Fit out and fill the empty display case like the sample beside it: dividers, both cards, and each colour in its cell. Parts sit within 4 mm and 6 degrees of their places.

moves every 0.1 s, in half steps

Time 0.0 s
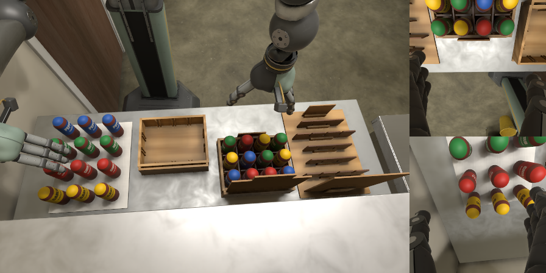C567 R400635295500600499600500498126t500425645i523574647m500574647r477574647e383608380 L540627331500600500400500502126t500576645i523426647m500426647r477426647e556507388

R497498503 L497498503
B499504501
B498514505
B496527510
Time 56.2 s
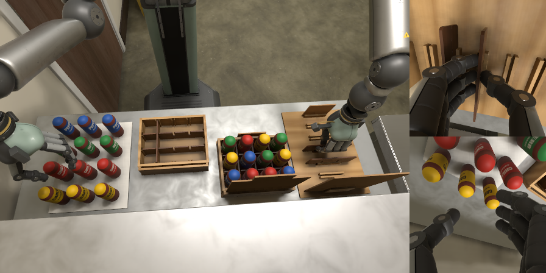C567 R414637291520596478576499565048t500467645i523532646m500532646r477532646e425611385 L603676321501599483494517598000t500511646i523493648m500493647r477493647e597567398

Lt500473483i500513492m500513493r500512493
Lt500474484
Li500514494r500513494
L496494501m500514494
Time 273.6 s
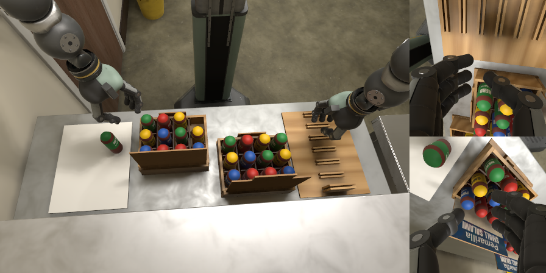C567 R451634327519598490566495575039t500471645i523528647m500528647r477528647e387545385 L590648326499599516506516401015t500517645i523485646m500485646r477485646e634541363

R458530491i500506500
R445538489
R441544487
R441544487
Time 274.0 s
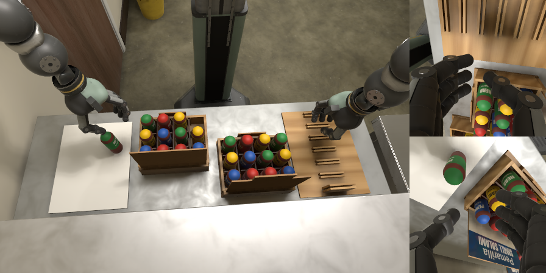C567 R439643324519598490566494575047t500466645i523532647m500532647r477531647e386547388 L590648326499599516506516401015t500517645i523485646m500485646r477485646e634541363

R447540488
R458532491
R473522494
R483518499
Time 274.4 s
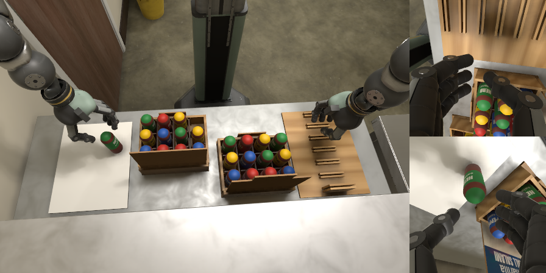C567 R431650321519598490566495575048t500466645i523532647m500532647r477531647e386549389 L590648326499599516506516401015t500517645i523485646m500485646r477485646e634541363

R494508500
hold
R503498503
hold
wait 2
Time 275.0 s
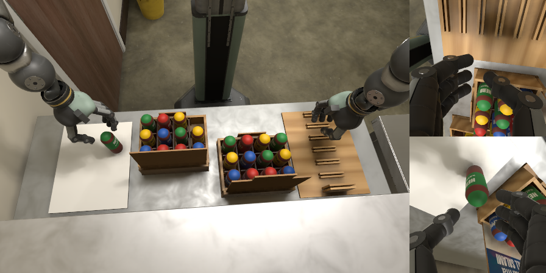C567 R430651321519598490566495575048t500466645i523532647m500532647r477532647e386549389 L590648326499599516506516401015t500517645i523485646m500485646r477485646e634541363

R503516503
R504534505501500502500
R504540505
R501540502
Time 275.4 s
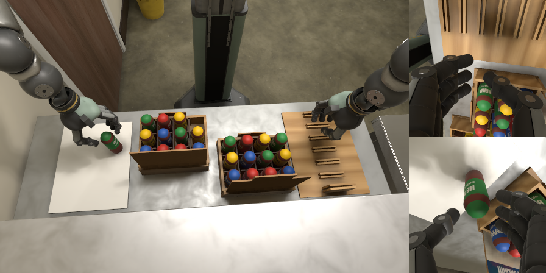C567 R431658321519598491566495575048t500466645i523532647m500532647r477532647e387551387 L590648326499599516506516401015t500517645i523485646m500485646r477485646e634541363

R501534502
R501526504e508506485
R501512504e505500490
hold
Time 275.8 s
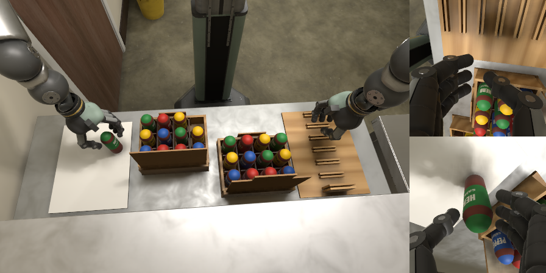C567 R430663321519598491566495575048t500466645i523532647m500532647r477532647e388552385 L590648326499599516506516401015t500517645i523485646m500485646r477485646e634540363

R501498502
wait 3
Rt500503500i500496500m500496500r500496500
Rt500507500i500493500m500493500r500493500
R503500503t500510500i500490500m500490500r500490500
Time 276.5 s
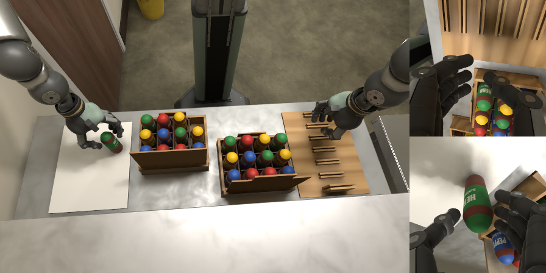C567 R431663321519598491566495575045t500467645i523530647m500530647r477530647e388552385 L590648326499599516506516401015t500517645i523485646m500485646r477485646e634540363

Rt500512500i500489500m500489500r500489500
R501498502t500503499i500499499m500499499r500499499
Rt500507497i500499499m500495498r500499499
Rt500513495i500498498m500491497r500498498
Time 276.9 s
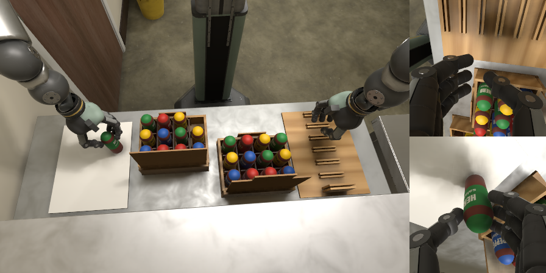C567 R431663321519598491566495575036t500473645i523522646m500527647r477522646e388553385 L590648326499599516506516401015t500517645i523485646m500485646r477485646e634541363

Rm500490497r500496498
Rt500514496i500494499m500486497r500494499
Rm500485496r500495499
Rm500483496
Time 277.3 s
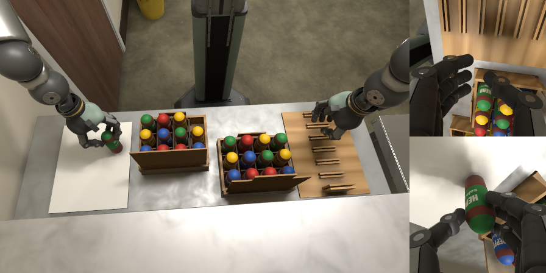C567 R431663321519598491566495575034t500477644i523517645m500528647r477518645e388553385 L590648326499599516506516401015t500517645i523485646m500485646r477485646e634540363

Rt500513496i500497499m500482495r500495499
hold
hold
hold
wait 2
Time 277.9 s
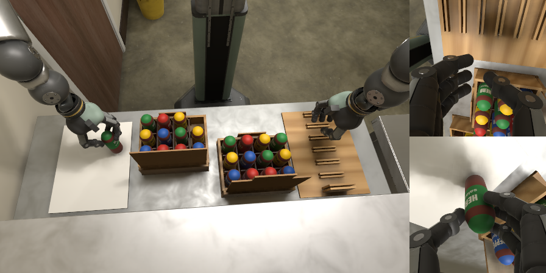C567 R431663321519598491566495575034t500476644i523516644m500528647r477517645e388553385 L590648326499599516506516401015t500517645i523485646m500485646r477485646e634540363

R503478503
R505458503
R515438505
R526426509
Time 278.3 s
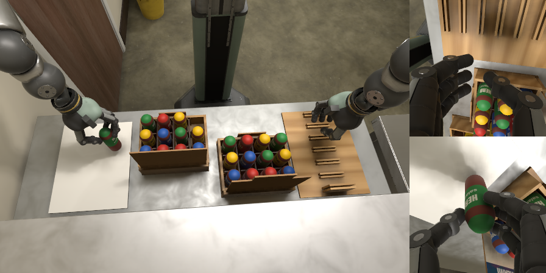C567 R432656322519598490566495575034t500476644i523516644m500528647r477517645e387550387 L590648326499599516506516401015t500517645i523485646m500485646r477485646e634540363

R546418510
R564418513
R577420515
R584428517e514478467
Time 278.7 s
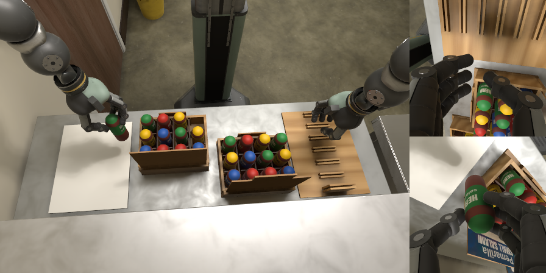C567 R444639324518598490566495575034t500476644i523516644m500528647r477517645e387547387 L590648326499599516506516401015t500517645i523485646m500485646r477485646e634540363

R592436518
R596444519
R602456520
R606468519
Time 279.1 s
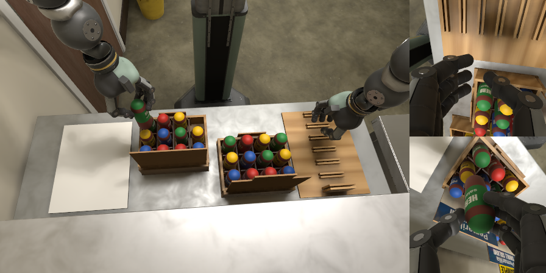C567 R464627328518598490566495575034t500476644i523516644m500528647r477517645e392543376 L590648326499599516506516401015t500517645i523485646m500485646r477485646e634541363

R608486523500500497500e553492430
R606502527e559500430
R597520532e559510433
R582536537t500513496i500499500m500482495e561522442
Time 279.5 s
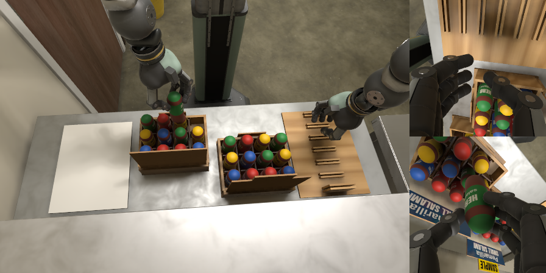C567 R487628334519598490566494575034t500476644i523516644m500528647r477517645e405543361 L590648326499599516506516401015t500517645i523485646m500485646r477485646e634541363

R564550534e551530455
R548560530e541536467
R527562519
R512562511
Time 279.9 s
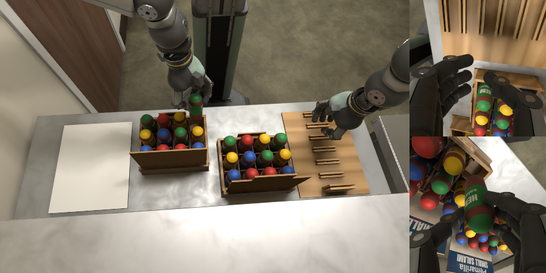C567 R498640339519598491566494575034t500476644i523516645m500528647r477517645e414550354 L590648326499599516506516401015t500517645i523485646m500485646r477485646e634540363

R502550506
R500534503
R500516503
hold
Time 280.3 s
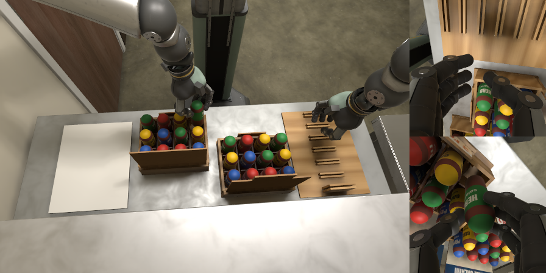C567 R498649340519598491566494575034t500476644i523516645m500528647r477517645e415555354 L590648326499599516506516401015t500517645i523485646m500485646r477485646e634540363

hold
hold
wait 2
R497498503
hold
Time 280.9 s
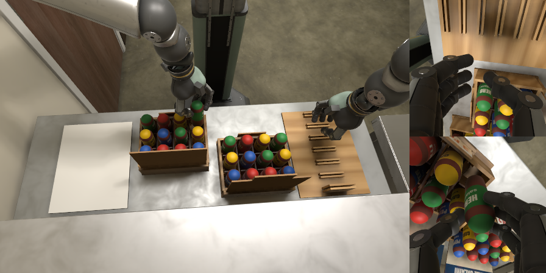C567 R498649340519598491566494575034t500476644i523516645m500528647r477517645e415555354 L590648326499599516506516401015t500517645i523485646m500485646r477485646e634540363

hold
hold
R500508500501500502500
R499520498
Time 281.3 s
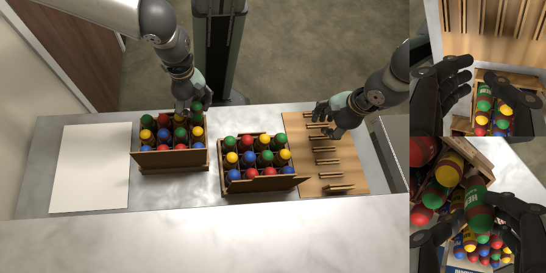C567 R498650339519598491566494575034t500476644i523516645m500528647r477517645e415556354 L590648326499599516506516401015t500517645i523485646m500485646r477485646e634540363

R500532500
R498538501
R498540501
R498538501500500500500
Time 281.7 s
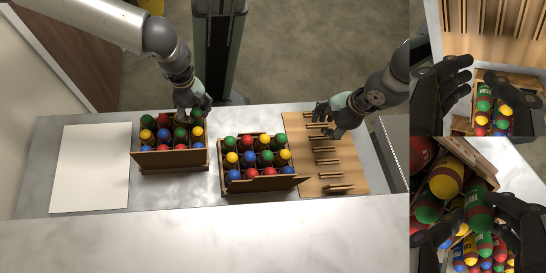C567 R498659339519598491566494575034t500476644i523516645m500528647r477517645e416560354 L590648326499599516506516401015t500517645i523485646m500485646r477485646e634540363

R500532503
R501520502e507506496
R501512504
R500504503
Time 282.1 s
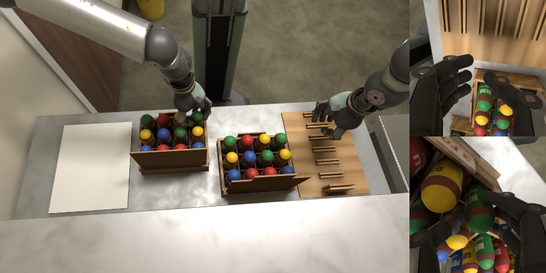C567 R498663339519598492566494575034t500476644i523516645m500528647r477517645e417563354 L590648326499599516506516401015t500517645i523485646m500485646r477485646e634540363

hold
hold
R500500503t500506499i500499500m500491498r500498499
Rt500501500i500499500m500499500r500499500
Rt500499500i500501500m500501500r500501500
